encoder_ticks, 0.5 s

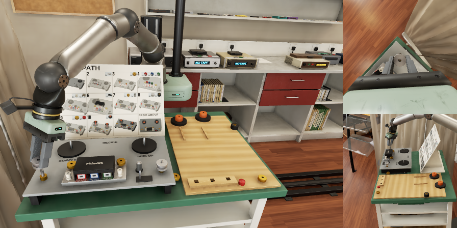R joints 21 59 -13 55 8 47 12, 715 -360 113, 26 -23 -94, -66 -75 0, 32. Torso joints 577. Base. Camera 1234 -108 509, -88 17 -45, 16 99 5
2285,2722,1901,2675,2135,2577,2183,32,577,0,0,2048

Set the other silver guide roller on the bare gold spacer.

2283,2730,1900,2677,2135,2574,2189,22,577,0,0,2048
